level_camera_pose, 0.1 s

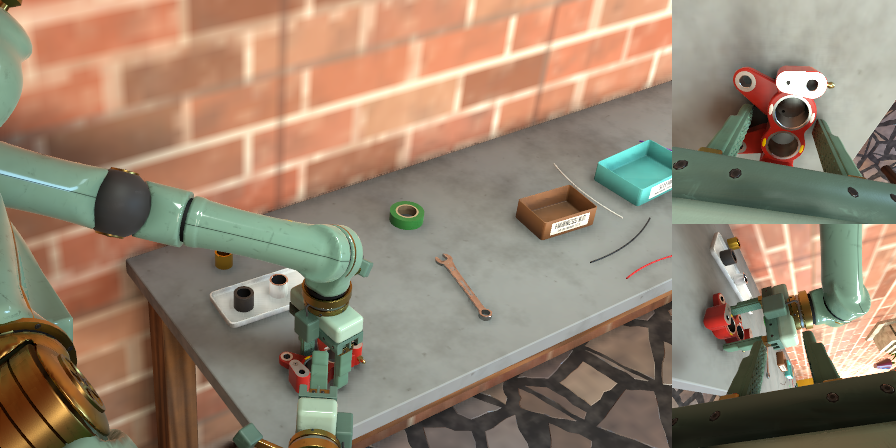R 31 948 953, 3 -1 100, 0 -100 -1, 42. L 41 1052 1081, 2 100 2, 63 0 -78, 68. Camera 1071, 3 59 80, 100 -6 0
R508737488503499600500400499042 L510763520502600502563500422068

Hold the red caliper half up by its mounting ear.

L510763520502600501563500422034
